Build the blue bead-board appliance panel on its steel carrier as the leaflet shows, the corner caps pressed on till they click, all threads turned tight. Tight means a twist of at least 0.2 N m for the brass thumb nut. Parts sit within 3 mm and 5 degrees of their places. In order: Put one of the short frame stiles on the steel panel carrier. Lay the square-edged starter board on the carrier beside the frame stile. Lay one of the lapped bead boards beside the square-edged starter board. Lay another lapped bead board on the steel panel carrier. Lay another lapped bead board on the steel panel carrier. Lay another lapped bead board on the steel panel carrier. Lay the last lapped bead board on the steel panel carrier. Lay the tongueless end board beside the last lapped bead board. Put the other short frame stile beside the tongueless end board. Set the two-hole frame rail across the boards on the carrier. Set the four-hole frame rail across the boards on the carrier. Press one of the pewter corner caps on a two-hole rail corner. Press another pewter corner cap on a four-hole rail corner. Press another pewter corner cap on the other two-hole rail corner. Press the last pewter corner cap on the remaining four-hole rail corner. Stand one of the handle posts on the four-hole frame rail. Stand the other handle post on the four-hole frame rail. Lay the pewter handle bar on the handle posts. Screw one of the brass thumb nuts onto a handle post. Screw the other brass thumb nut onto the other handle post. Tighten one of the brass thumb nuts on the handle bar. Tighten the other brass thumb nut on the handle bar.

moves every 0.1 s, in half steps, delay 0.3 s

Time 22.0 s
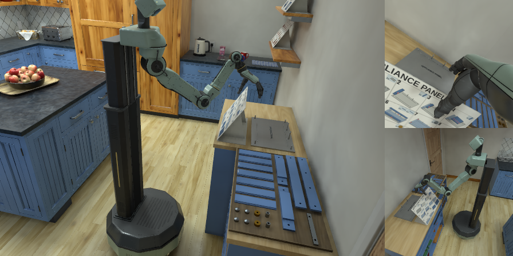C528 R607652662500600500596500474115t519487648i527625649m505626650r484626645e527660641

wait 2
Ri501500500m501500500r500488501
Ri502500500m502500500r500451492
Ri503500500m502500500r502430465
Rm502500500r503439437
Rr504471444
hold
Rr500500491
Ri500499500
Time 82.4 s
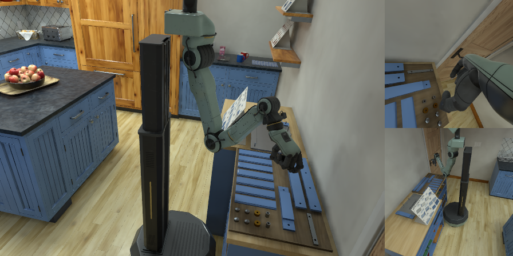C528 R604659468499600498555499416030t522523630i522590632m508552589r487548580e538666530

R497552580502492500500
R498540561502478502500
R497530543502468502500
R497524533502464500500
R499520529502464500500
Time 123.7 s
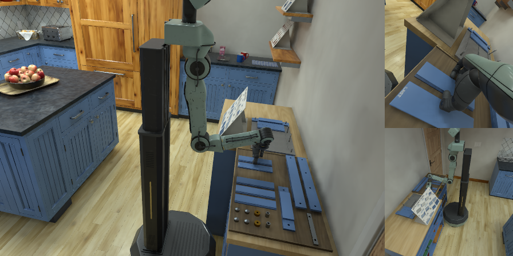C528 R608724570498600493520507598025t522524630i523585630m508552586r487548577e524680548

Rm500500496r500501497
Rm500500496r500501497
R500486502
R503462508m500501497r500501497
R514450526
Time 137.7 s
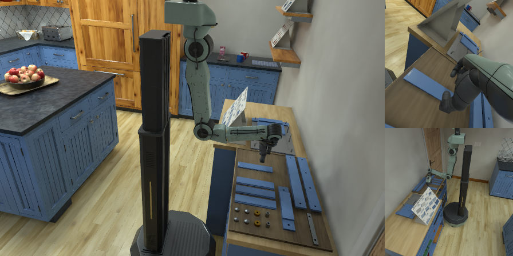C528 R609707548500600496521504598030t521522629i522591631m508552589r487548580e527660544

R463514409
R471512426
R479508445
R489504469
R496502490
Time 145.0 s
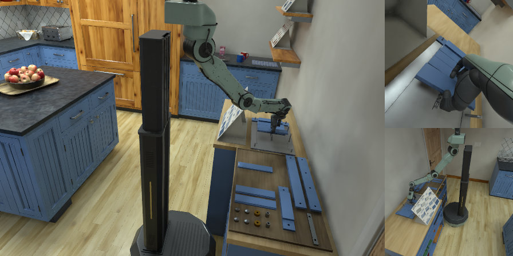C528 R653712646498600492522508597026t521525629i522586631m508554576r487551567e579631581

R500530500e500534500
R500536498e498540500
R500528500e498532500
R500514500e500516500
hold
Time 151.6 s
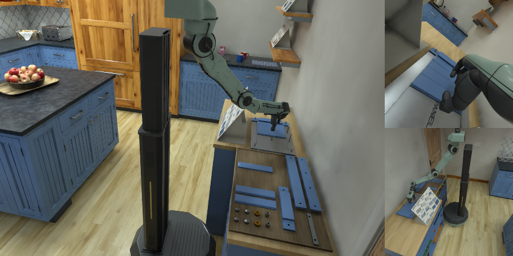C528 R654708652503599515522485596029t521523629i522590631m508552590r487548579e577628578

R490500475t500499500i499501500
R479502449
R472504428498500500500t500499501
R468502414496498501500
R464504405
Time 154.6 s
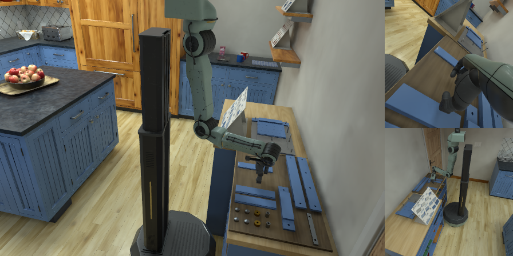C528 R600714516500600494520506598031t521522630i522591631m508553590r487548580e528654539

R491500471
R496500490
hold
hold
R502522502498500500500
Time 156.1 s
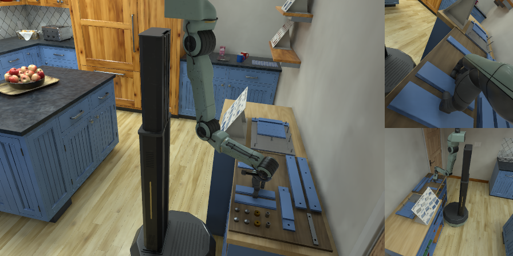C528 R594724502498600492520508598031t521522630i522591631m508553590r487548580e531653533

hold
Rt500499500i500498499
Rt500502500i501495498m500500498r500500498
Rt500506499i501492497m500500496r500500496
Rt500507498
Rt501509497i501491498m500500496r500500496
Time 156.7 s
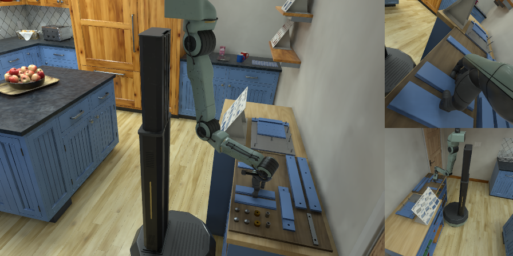C528 R594724502498600492520508598026t522524629i522587631m508553590r487548579e531653533

Rm500500496r500500497
Rr500500497
Rm500500496r500501497
hold
R500496500t500509497m500500496r500501497
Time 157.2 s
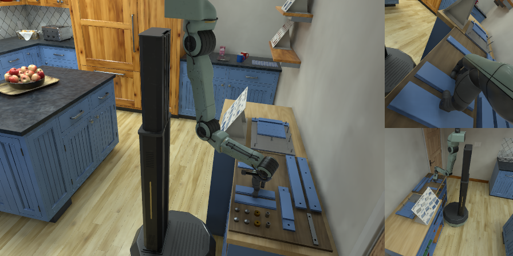C528 R594724502498600492520508598025t522525630i522585630m508553584r487548574e531653533

R503474504
R506452513m501500497r500501497
R517450542m500501497
R528460572
R537476589m500501499r499502499
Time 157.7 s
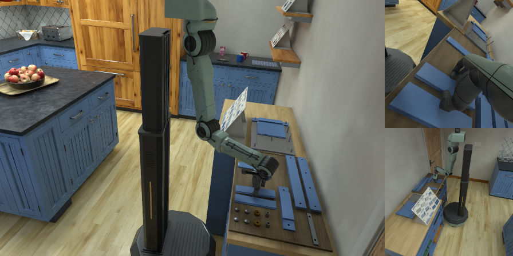C528 R594721502498600492520508598025t522525630i522585630m508553579r487549570e531653533

R542488596
R541496599
R541498599
R541500599
R543500598
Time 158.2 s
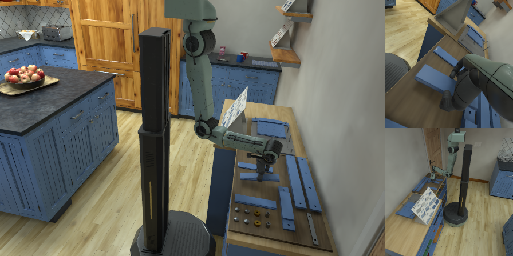C528 R603712521498600491520509598025t522525630i522585630m508554576r486552567e529654539

R543500598502502498500
R543500598
R543500598
R541500599502500500500
R543500598
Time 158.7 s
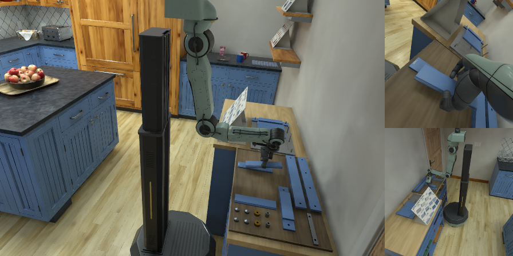C528 R615712551497600491521510597025t522525630i522585630m508554576r486552567e532654545

R543500598
R543498598502502498500
R543498598
R543500598
R543500598
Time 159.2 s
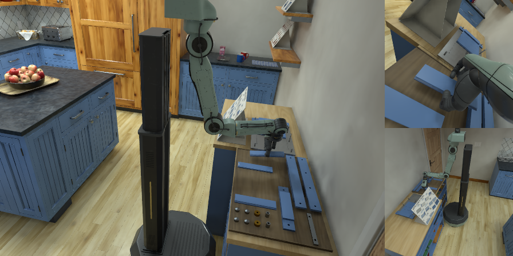C528 R627712578497599490521510597025t522525630i522585630m508554576r486552567e543651550

R543498600
R543500600
R543502598
R542504596500500498500
R539510587
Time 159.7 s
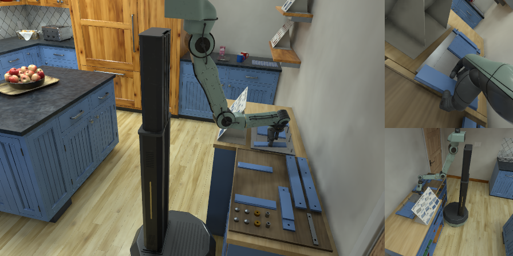C528 R637712603497599490521510597025t522525630i522585630m508554576r486552567e554647558

R533518578
R526526561
R519530543
R512522522
R505508507
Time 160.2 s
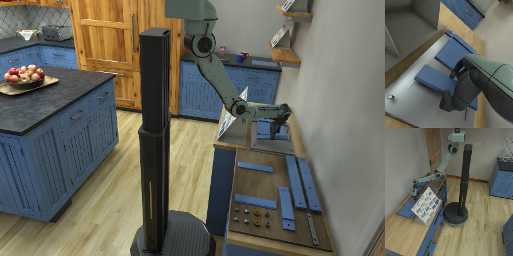C528 R648714628497599489521511597025t522525630i522585630m508554576r486552567e571635571

hold
hold
hold
Re495512497
Re491528495
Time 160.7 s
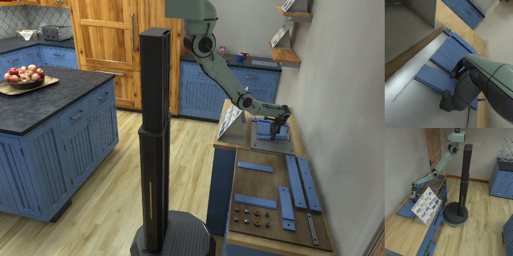C528 R651719634497599490521510597025t522525630i522585630m508554576r486552567e577629576

R500498500e489538496
R500498500e491538495
Re493532497
R500502500e496522499
Re500510500
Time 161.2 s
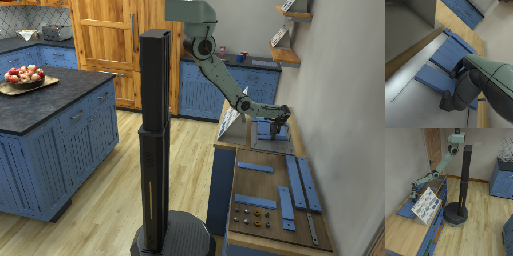C528 R651719634498600490521510597025t522525630i522585630m508554576r486552567e575634575

hold
R500498500t502509496i501492498
hold
hold
R500498498508504513500
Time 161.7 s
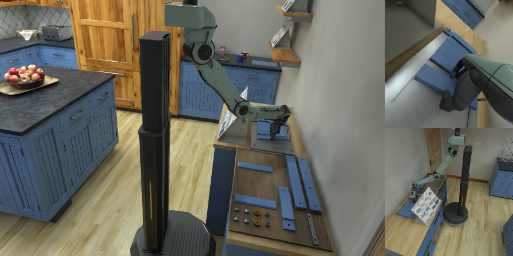C528 R651719634498599490521510597025t522525630i522585630m508554576r486552567e574639575

R502496498514506524500
R504498497509504519500
R502500498503500508500
hold
hold
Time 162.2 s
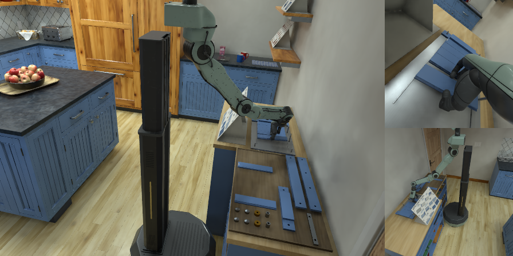C528 R650719634489599496523507597025t523525629i522586631m508554576r486552567e579636575

R500500500
hold
hold
hold
hold
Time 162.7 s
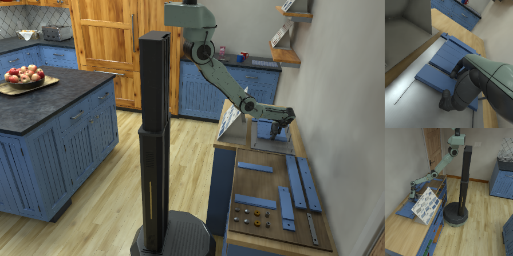C528 R650719634485599497522506597025t523525629i522586631m508554576r486552567e581633575

hold
R500498500
Re493522497
Re489534496
R498502498t499508496
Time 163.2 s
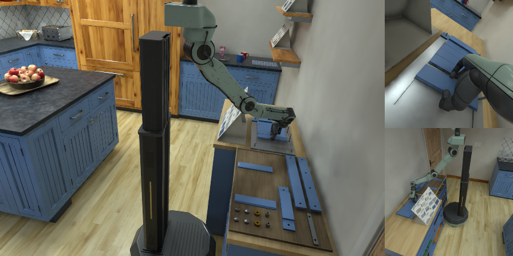C528 R650719634485599497522506597025t523525629i522586631m508554576r486552567e581633575

Re498510498
hold
hold
hold
hold
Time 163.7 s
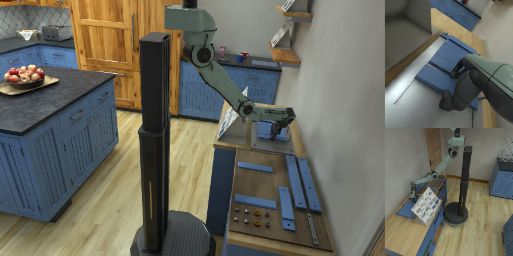C528 R650719634486599497522506597025t522526629i522586631m508554576r486552567e580638574

R502504500502498502500
R504508497505496503500
R504508497
R502510498
R498506500
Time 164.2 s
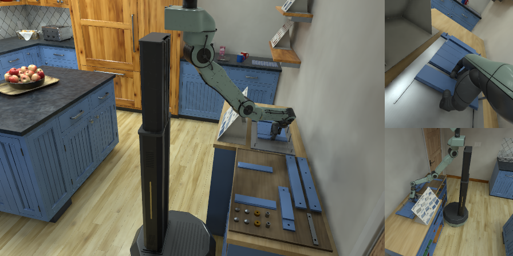C528 R650719634485599498522506597025t522526629i522586631m508554576r486552567e581638574

R496502501
R496502501503500504500
R498504500503500506500
hold
hold
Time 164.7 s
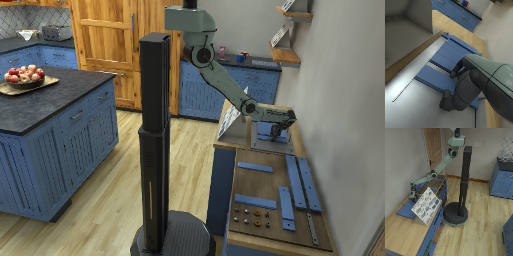C528 R650721633484599499521505598025t522526629i522586631m508554576r486552567e583636574

hold
hold
hold
Rt501504499i501495499
R498500500502500498500t499500500i500499500
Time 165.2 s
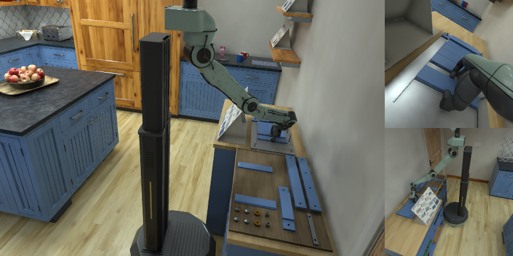C528 R650722633482598500521504598025t522526629i522586631m508554576r486552567e585634575

R498498500505500493500t500499500i500501500
R498498502507500491500
R501498504510500486500t500498500i500502500
R501498508512502484500t500498500
R502498512512502484500t500497500i500503500
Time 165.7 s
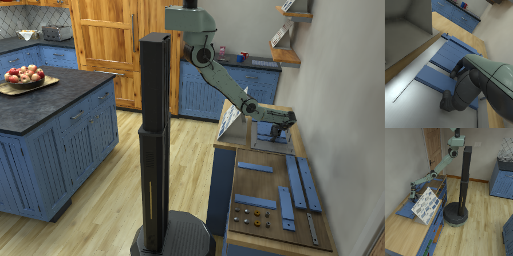C528 R650722634485599502521501598026t521525629i522587631m508554576r486552567e581638573

R501496516512500484500
R503498518510500486500
R503500518507502491500
R504500513503502495500
R504500512502500498500
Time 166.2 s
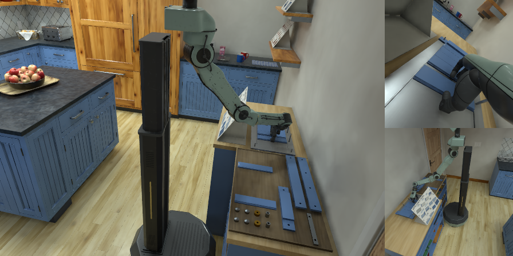C528 R651721637498599512521489597031t522522629i522590632m508554576r486552567e573645571

R503500508
R501500504
hold
hold
R499498496
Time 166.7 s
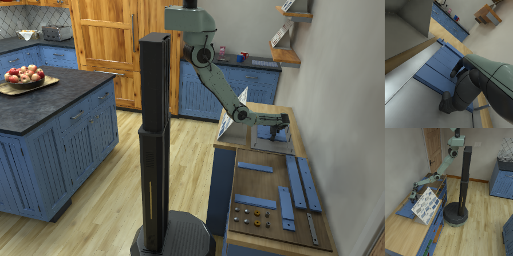C528 R652721641503599515521485597031t522522629i522590632m508554576r486552567e573645571

R499496494
Rt500501500m500499505r500498504
Ri500500499m500499507r501497508
Ri500499499m500500507r501497508
Rt500501500m500500507r501499507
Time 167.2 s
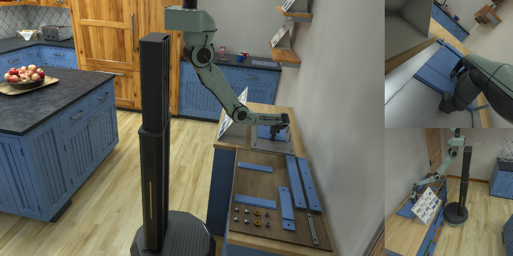C528 R652720640503599515521485597031t522522629i522590632m508554576r486552567e572645571

R500498498m500500506r500499505
R500488498m500499505e500490500
R500474500e500474500
R500460500m500500502e500462500
R498456500e500458500
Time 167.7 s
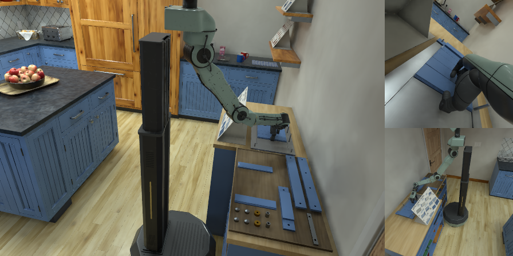C528 R652720640503599515521485597029t522523629i522589631m508553587r487548578e572645571

R498462500e502456500
R500474500e502468500
hold
hold
hold
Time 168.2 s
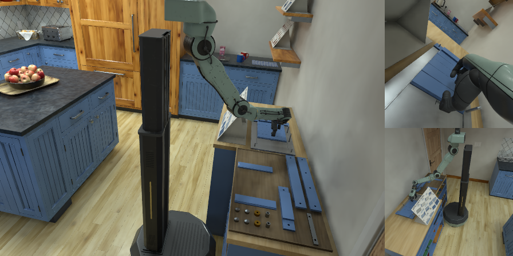C528 R652710640503599515521485597029t522523629i522589631m508553590r487548579e572636571

hold
hold
R490500475t500499501i500501501
R479502447498500500500
R469504424
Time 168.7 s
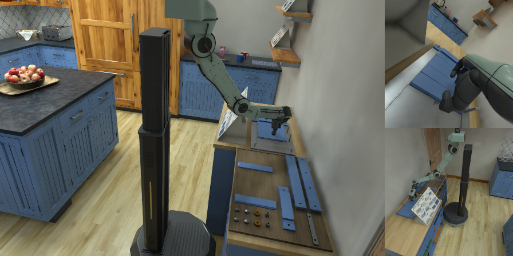C528 R652709640503599515521485597029t522523629i522589631m508553590r487548579e572634571

R465502411498500500500
R462504403496500503500
R461506401494500503500
R461506399494500501500
R461506399494500501500
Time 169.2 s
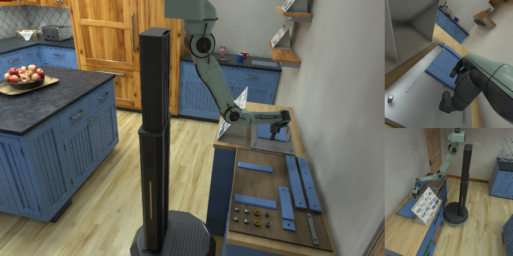C528 R645709622503599513521486597030t522522630i522590632m508553590r487548579e562643562

R461504399494498503500
R461504399492498503500
R461506399492500503500
R461506401492500503500
R461504401492500503500
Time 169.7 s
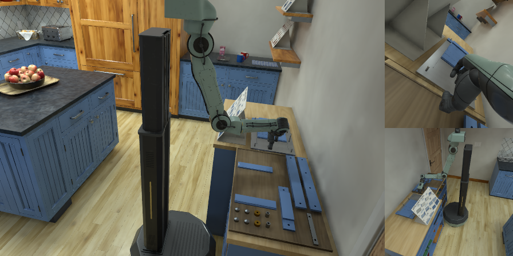C528 R634710594502600509521490597030t522522630i522590632m508553590r487548579e547650552

R461504399492500503500
R461506399492498503500
R461506399492498503500
R461506399492500503500
R463504399492500501500
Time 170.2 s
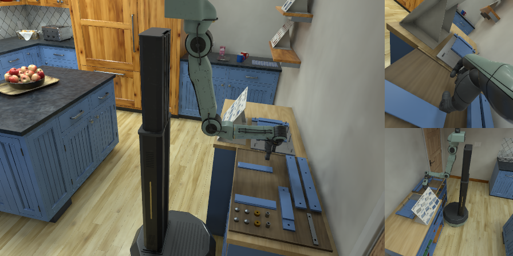C528 R623712566501600504521496598030t522522630i522590632m508553590r487548579e537653546

R461504399492500501500
R461504399492500503500
R461506397
R463506397494500503500
R461504399492500503500
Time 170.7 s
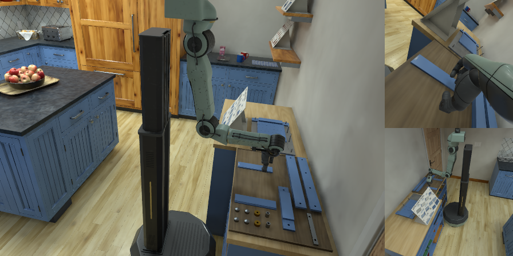C528 R612713539501600499521501598030t522522630i522590632m508553590r487548579e531654542

R461504399
R461504399494498503500
R461504399
R464504403496500501500
R467504408
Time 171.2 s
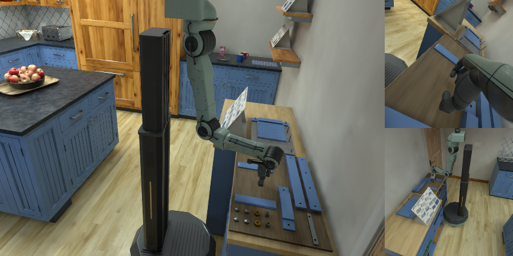C528 R601714511499600495521505598030t522522630i522590632m508553590r487548579e532653535

R473502423
R479500445
R489500471
R496500490
hold
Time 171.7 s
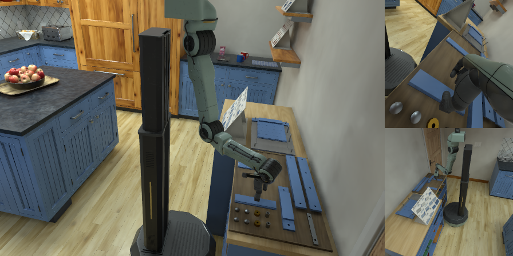C528 R591715486499600494520506598030t522522630i522590632m508553590r487548579e535650523

hold
R502520500498500502500
R500538498
R500538500498500500500
R500528500
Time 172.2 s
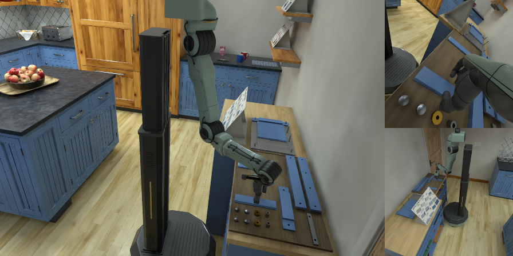C528 R591717485498600493520507598030t522522630i522590632m508553590r487548579e535650523

R500516502
hold
hold
hold
Rt500501499i500499499
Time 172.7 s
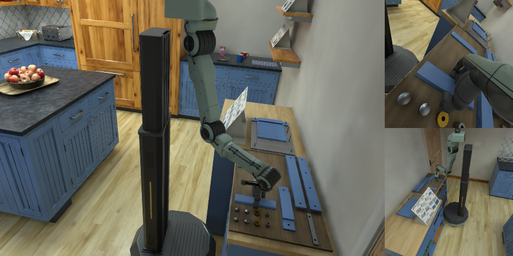C528 R591723485498600492520508598030t522522630i522590632m508553590r487548579e536650522

Rt500505499i500495499
hold
Rt501503500
Rt500499500
Rt501502499i501496498m500500497r500501498
Rt500505499i501493497m500499496r500500496
Rt500507498i501493497
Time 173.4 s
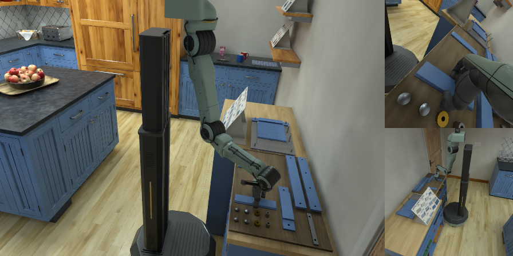C528 R591723485498600492520508598026t522525629i522587631m508553590r487548579e536650522

Rt500509497i501491498m500500496r500500497
Rm500500496r500500497
Rm500500496r500500497
Rm500500496r500501497
Rm500500496r500501497
